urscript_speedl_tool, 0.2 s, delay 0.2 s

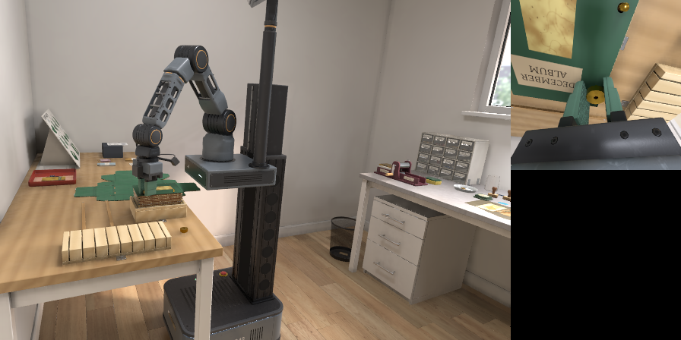R -339 357 1080, 0 100 0, 78 0 -63, 23. Base. Camera 460, 2 23 97, 100 -8 0

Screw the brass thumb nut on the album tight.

speedl(in_tool([0.001, 0.000, 0.000, 0.01, 0.00, 2.02]), a=5)
rq_move(255)
set_base([0.000, 0.000, 0.00])
